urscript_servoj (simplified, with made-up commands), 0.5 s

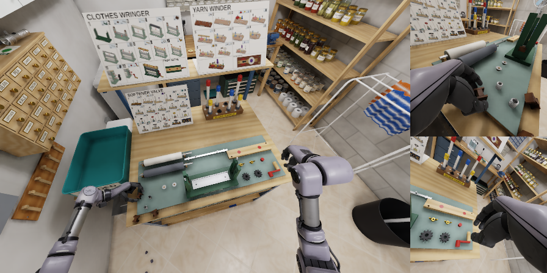R joints 13 21 126 13 -98 17, 490 -356 291, 5 -2 -100, 99 -14 5, 16, tips 15 31 124, 22 63 125, 5 62 125, -11 40 66, -27 38 59. L joints 1 38 74 93 -68 -32, 401 375 32, -23 -61 -76, -94 35 0, 37, tips 15 -21 124, 23 -74 125, 5 -72 125, -11 -40 66, -27 -37 59. Torso joints 649. Base. Head 0 55. Camera 232 0 852, 57 0 -82, 0 -100 0
right: servoj([0.2239, 0.3735, 2.2000, 0.2345, -1.7180, 0.3014])
right: rq_move(213)
right: set_thumb([0.015, 0.031, 0.124])
right: set_index([0.022, 0.063, 0.125])
right: set_middle([0.005, 0.062, 0.125])
right: set_ring([-0.011, 0.040, 0.066])
right: set_little([-0.027, 0.038, 0.059])
left: servoj([0.0220, 0.6689, 1.2941, 1.6286, -1.1932, -0.5665])
left: rq_move(156)
left: set_thumb([0.015, -0.021, 0.124])
left: set_index([0.023, -0.074, 0.125])
left: set_middle([0.005, -0.072, 0.125])
left: set_ring([-0.011, -0.040, 0.066])
left: set_little([-0.027, -0.037, 0.059])
set_torso([0.649])
set_base([0.000, 0.000, 0.0000])
set_head([0.0019, 0.9609])

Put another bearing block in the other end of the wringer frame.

right: servoj([0.2224, 0.3752, 2.2020, 0.2357, -1.7189, 0.3028])
right: set_thumb([0.015, 0.031, 0.125])
right: set_index([0.021, 0.062, 0.125])
right: set_middle([0.005, 0.062, 0.126])
left: servoj([0.0195, 0.6691, 1.2960, 1.6253, -1.1917, -0.5634])
left: rq_move(223)
left: set_thumb([0.015, -0.029, 0.124])
left: set_index([0.023, -0.066, 0.125])
left: set_middle([0.005, -0.067, 0.125])
left: set_ring([-0.011, -0.040, 0.065])
left: set_little([-0.027, -0.038, 0.059])
set_base([0.000, 0.000, 0.0001])
